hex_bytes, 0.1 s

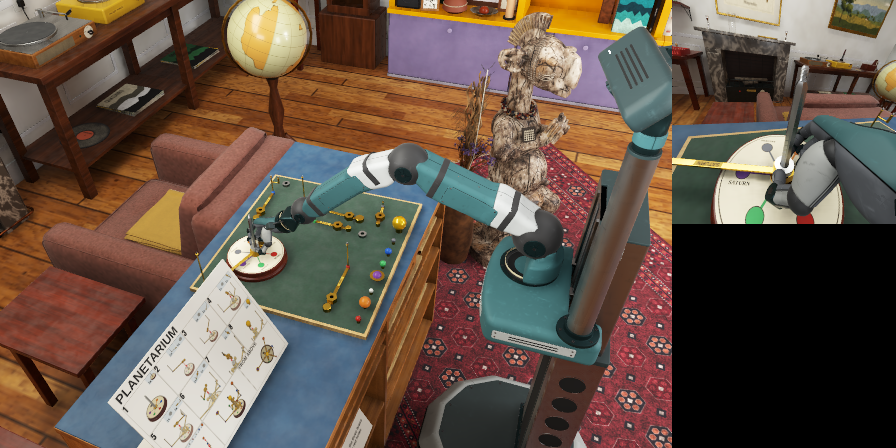R -293 1179 1241, -45 85 -29, -55 0 83, 10, tips 18 29 107, 18 64 108, 6 45 63. Base. Camera 1241, -3 66 75, 100 4 0

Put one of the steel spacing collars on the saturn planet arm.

8087FF7F5800800800FFF80080080080280D80E800800800800800800
